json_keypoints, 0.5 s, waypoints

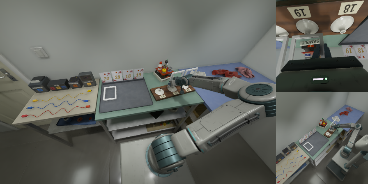R 583 -271 121, 66 10 -74, -15 99 0, 13. Base. Camera 1 136 714, 66 -12 -74, -17 -98 0
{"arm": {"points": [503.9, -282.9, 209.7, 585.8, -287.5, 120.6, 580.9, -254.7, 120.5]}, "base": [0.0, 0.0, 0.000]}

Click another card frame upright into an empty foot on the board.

{"arm": {"points": [504.1, -282.7, 210.1, 584.9, -281.2, 120.8, 581.9, -261.2, 120.8]}}
